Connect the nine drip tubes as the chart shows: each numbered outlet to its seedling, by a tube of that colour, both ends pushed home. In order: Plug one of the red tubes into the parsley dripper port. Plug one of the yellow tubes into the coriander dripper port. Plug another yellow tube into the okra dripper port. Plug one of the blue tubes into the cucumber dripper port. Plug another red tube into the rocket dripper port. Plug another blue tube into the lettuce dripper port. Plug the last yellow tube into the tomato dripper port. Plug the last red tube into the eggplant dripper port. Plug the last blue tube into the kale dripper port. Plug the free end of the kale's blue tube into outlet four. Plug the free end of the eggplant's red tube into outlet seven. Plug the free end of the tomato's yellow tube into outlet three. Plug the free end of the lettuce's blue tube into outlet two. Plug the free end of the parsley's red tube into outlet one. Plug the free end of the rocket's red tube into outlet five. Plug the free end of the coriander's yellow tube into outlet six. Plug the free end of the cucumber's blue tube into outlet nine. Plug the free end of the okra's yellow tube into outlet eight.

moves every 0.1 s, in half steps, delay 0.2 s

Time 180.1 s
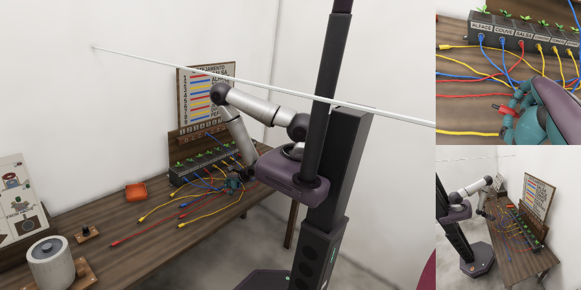C526 R515693516467594490479503598001t517536605i518559607m507545562r490543556l478542551e505568515

R522444524499572506500
R523444528498570504500
R525442532498570504500
R528438544498570504500
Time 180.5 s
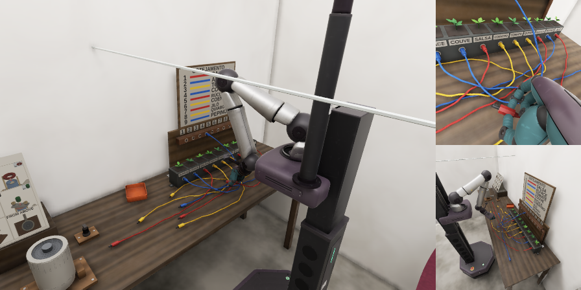C526 R518683521463593504521504598001t517536605i518559607m507545562r490543556l478542551e511555515

R533436557499572506500
R533436577501566506500
R533440597500554504500
R529448614500538502500
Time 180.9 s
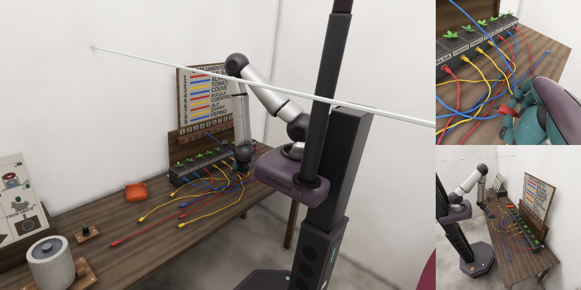C526 R523673531464591519559506580001t517536605i518559607m507545562r490543556l478542551e522540515

R522458627500522502500
R514468631
R506474634
R502474634
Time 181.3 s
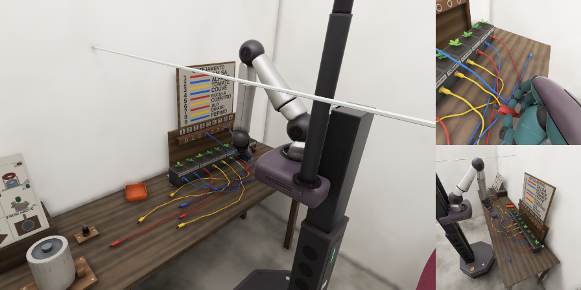C526 R527665551467591525572507569001t517536605i518559607m507545562r490543556l478542551e534530517

R500474635
R498476635
R498476635
R496476635
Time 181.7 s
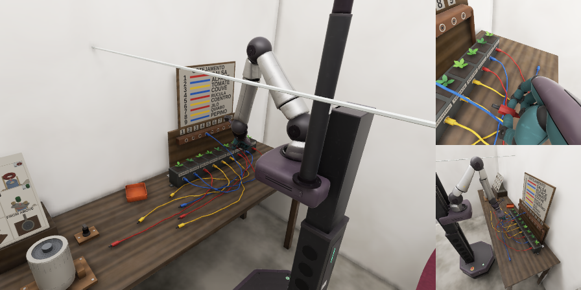C526 R527661575467591525572507569001t517536605i518559607m507545562r490543556l478542551e541529521

R496476635
R494476633
R494476633
R494478633
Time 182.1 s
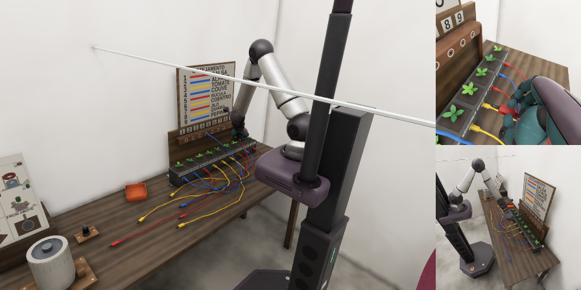C526 R526658598467591525572507569001t517536605i518559607m507545562r490543556l478542551e543532527

R492484633
R487500620
R481526596
R478540564
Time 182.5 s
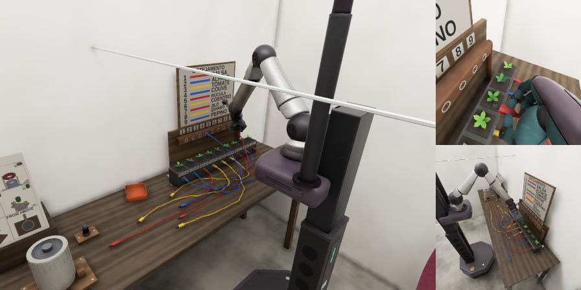C526 R525655621467591525572507569001t517536605i518559607m507545562r490543556l478542551e549539537

R479540538
R486528517
hold
hold
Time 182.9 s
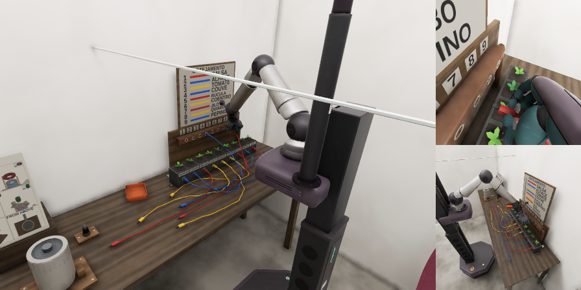C526 R521662631467591525572507569001t517536605i518559607m507545562r490543556l478542551e549549544

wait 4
R500498498
hold
hold
R496498504495502494500
R491496509491502491500
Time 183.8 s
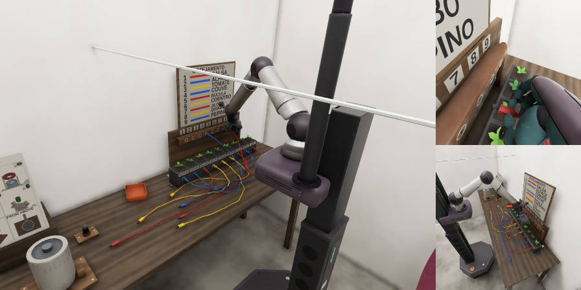C526 R521662631467591525572507569001t517536605i518559607m507545562r490543556l478542551e548549544

R485496513487504485500
R485496515482504484500
R483498516485504487500
R483496516
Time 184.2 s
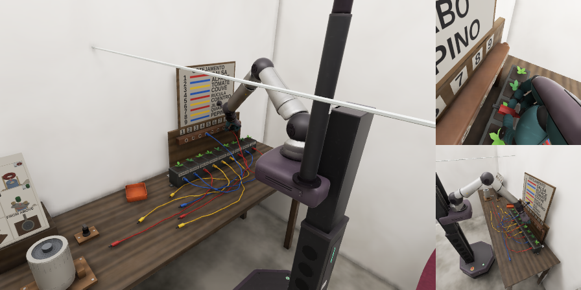C526 R519662633473594521574506567001t517536605i518559607m507545562r490543556l478542551e550553547

R487498513496502496500
R489498509
R493498507
hold
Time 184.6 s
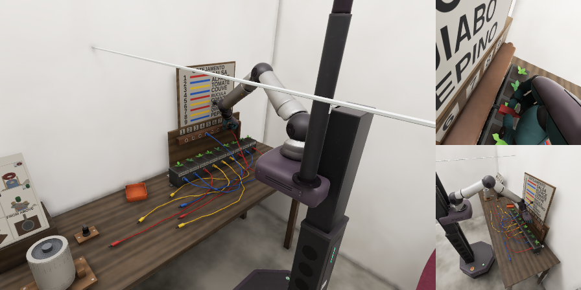C526 R517662635478596515575507566001t517536605i518559607m507545562r490543556l478542551e550558549

hold
hold
R492498503
R486498505
R483498508
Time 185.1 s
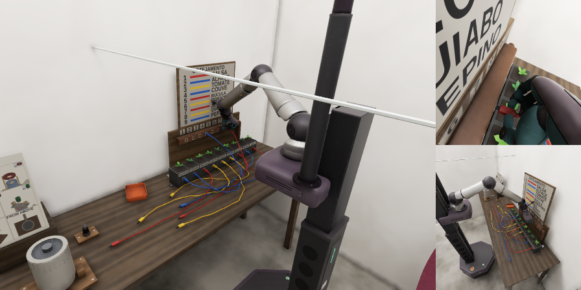C526 R517662636478596515575507565001t517536605i518559607m507545562r490543556l478542551e550558549

R483498508
R481496508
R479496508
R479496508
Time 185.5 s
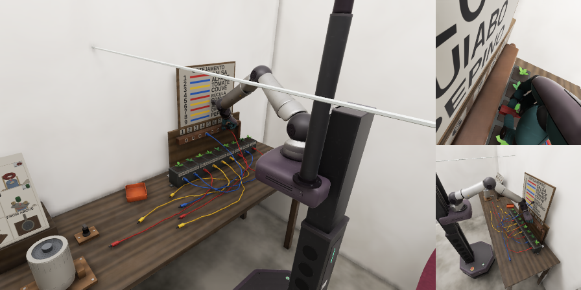C526 R516662637478596515576507565001t516536605i518559607m507545562r490543556l478542551e549560550

R480496504
R482494504
hold
hold
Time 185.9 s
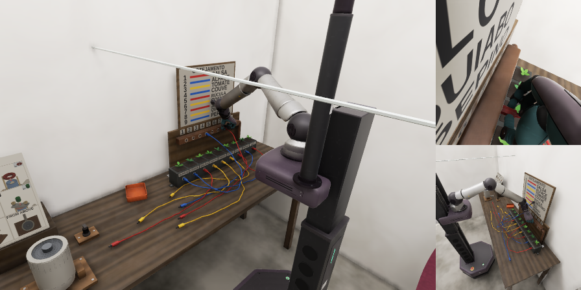C526 R515662637478596515576507565001t516537605i518559607m507545562r490543556l478542551e549561550

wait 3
R488496501
R494496499
R498496496
R497496494t504516491i504482490
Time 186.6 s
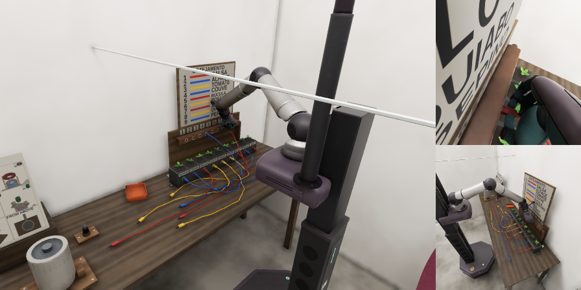C526 R515662637478596516576507565001t516537605i518559607m507545562r490543556l478542551e549561550

Rt501506497i501493497
R496496496t499499500i500501500
Rt499496501i500502499
Rt499497500i500502499
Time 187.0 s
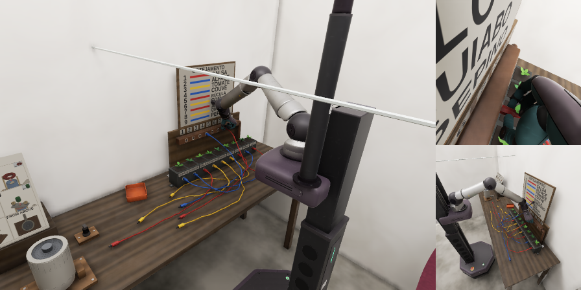C526 R515662637478596516575507565002t517536605i518560608m507545562r490543556l478542551e549560550

hold
hold
R500496498
R500494498t501498500i500501500m500499502r500499502l500499501
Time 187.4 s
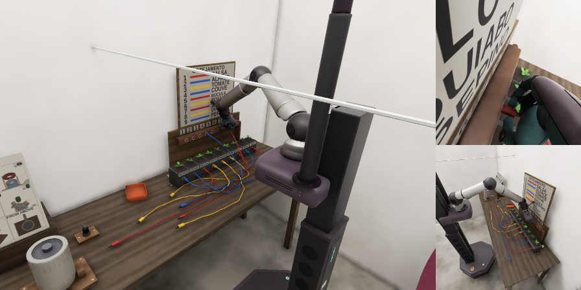C526 R514662637478596515575507566007t515533605i518563608m507545562r490543556l478542551e549560550

R502484496t501497501i500502500m500499507r500498504l500499503
R507472491m500498507r500497505l501498506
R516464482500498500500t501498501m500499507r500499506
R525462470500496500500m499500505l500499502
R527460445502492500500t501499500m499500504r500500502l500500502e513428465
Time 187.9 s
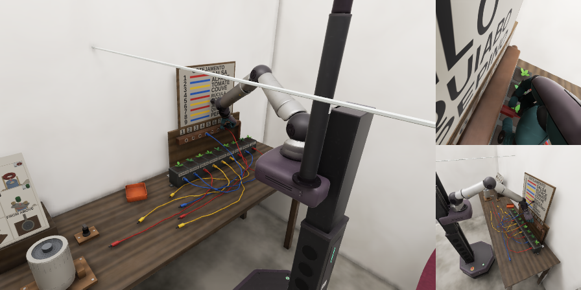C526 R515659636478596516575507566010t516530606i518565608m507543569r490541560l478540555e550556549

R521460420502488500500r500500502e506418451
R494472396502486500500m500500502r500500502
R469486384500486498500l500500502
R451498378500484498500r500500502
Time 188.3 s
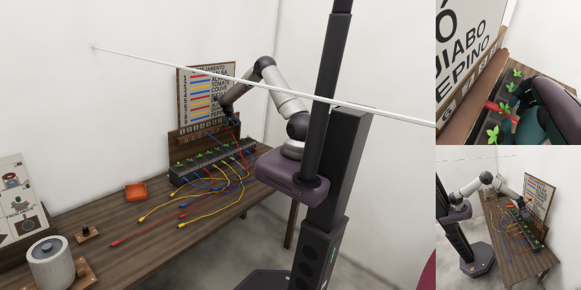C526 R518653627477596515572506570010t517529606i518566608m506543573r490541564l478539557e552543541

R444502377500484500500
R444504377502484500500l501500501
R442504375502482500500
R442504377500480500500
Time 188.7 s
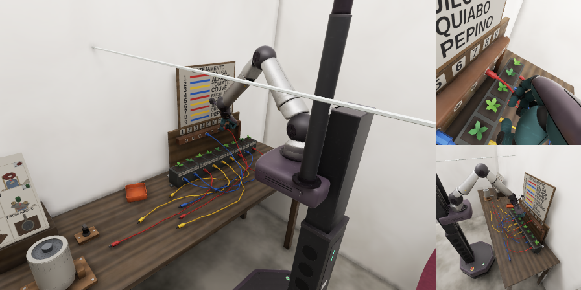C526 R510652606476596514565505576011t517529606i518566608m506543574r490541566l478539559e546535532

R442504377500480500500
R444504377500480500500e463480447
R442504377502478500500
R442504377502478500500
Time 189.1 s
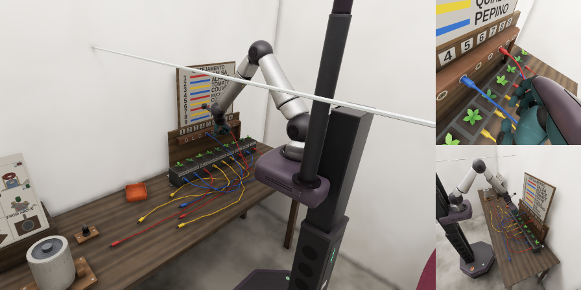C526 R499653585475596512556504583011t517529606i518566608m506543574r490541566l479539559e540531523

R443504379502476500500
R445504379500476500500
R445506379500474500500
R449510378500472500500
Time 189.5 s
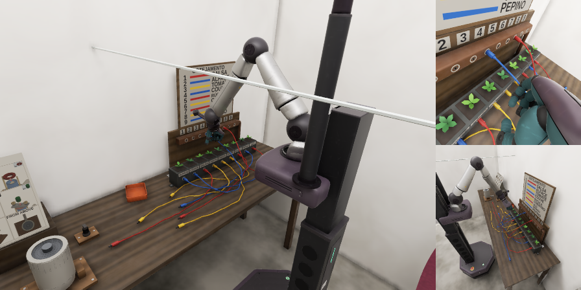C526 R489654564473596510544503590011t517529606i518566608m506543574r490541566l479539560e534529514

R451518378502470500500
R459530379502468500500
R463544379500466502500
R471556382500464502500
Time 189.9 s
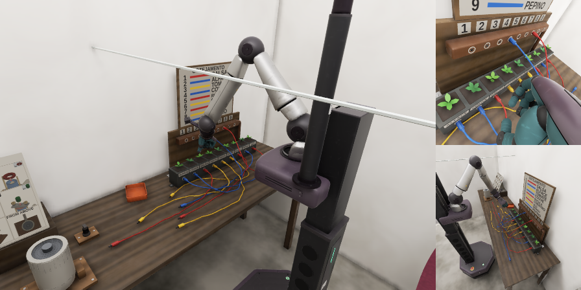C526 R479656543473596506528502596011t517529606i518566608m506543574r490541566l479539560e528529507

R478566388500464502500
R486576391502462500500
R490582394502462500500
R492586396500460502500
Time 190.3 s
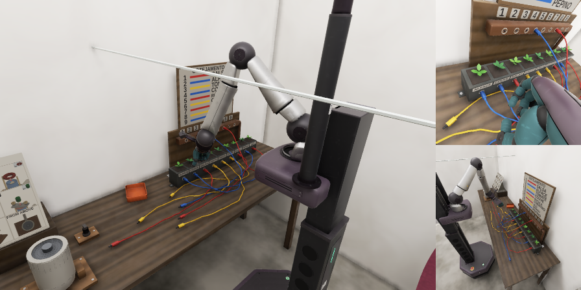C526 R473666522472596500507502600011t517529606i518566608m506543574r490541566l479539560e517536502

R493586398500458502500
R493586398500454502500
R493586400500454502500
R495586402500452502500
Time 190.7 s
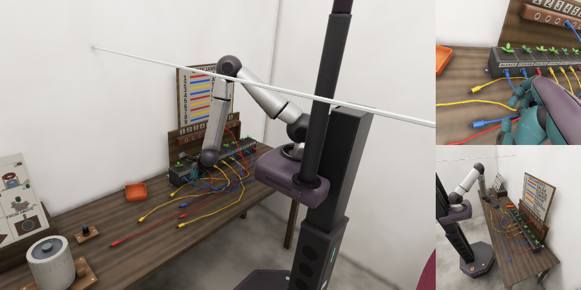C526 R471681504472596494483501599011t517529606i518566608m506543574r490541566l479539560e506550497

R495582406500454502500
R497570420500458502500
R496554434500466502500
R498536458500476502500
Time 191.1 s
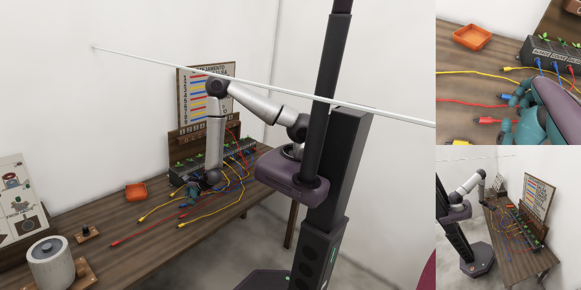C526 R470696487474596487456500590011t517529606i518566608m506543574r490541566l479539560e498564492

R500520474500486502500
R501510488500492500500
R503506492
R502502496
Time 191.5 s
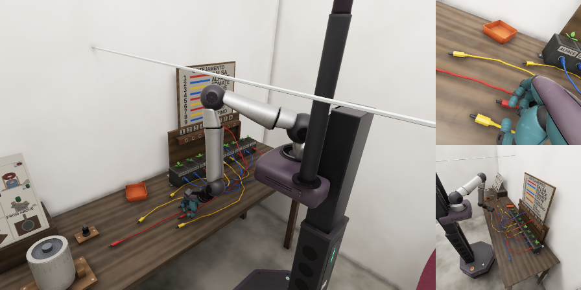C526 R469703480476596484444500583011t517529606i518566608m506543574r490541566l479539560e496570489

R502500498500498500500
hold
hold
hold
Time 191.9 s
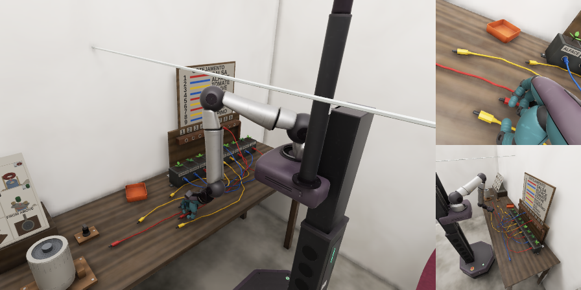C526 R469703479476596484443500582011t517529606i518566608m506543574r490541566l479539560e496570489

hold
hold
R504498502
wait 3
R495508494
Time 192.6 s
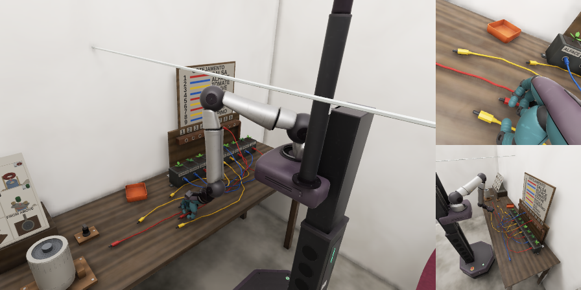C526 R469703479476596484443500582011t517529606i518566608m506543574r490541566l479539560e496570489

R489518487498498502500
R482528478498496502500
R481534474498494502500
R484534479
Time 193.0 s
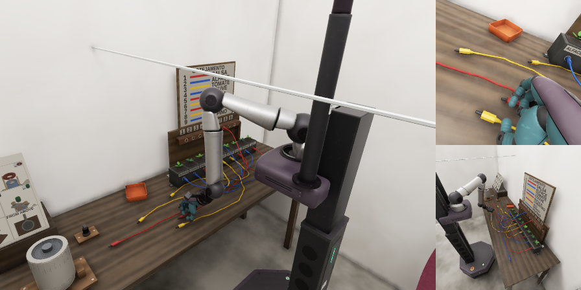C526 R467706477476596483442500582011t517529606i518566608m506543574r490541566l479539560e495573488

R491534487
R495528492500498500500
R500522496
R502514500
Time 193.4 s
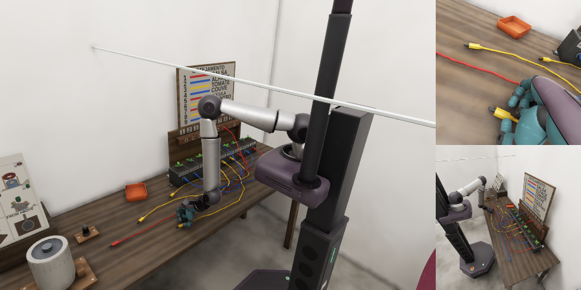C526 R464712474476595482440500580011t517529606i518566608m506543574r490541566l479539560e493579486

hold
hold
R502498500t500505500i500495500
hold
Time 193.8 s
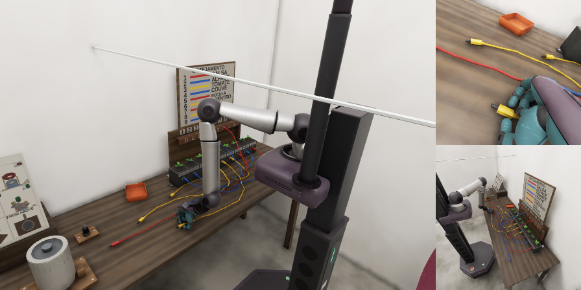C526 R464714474476595482440500580011t517529606i518566608m506543574r490541566l479539560e493581486

Ri500495500
Ri501495500
Rt500497500i500499499
Rt501505496i502492495m500500498r500500499l500500499
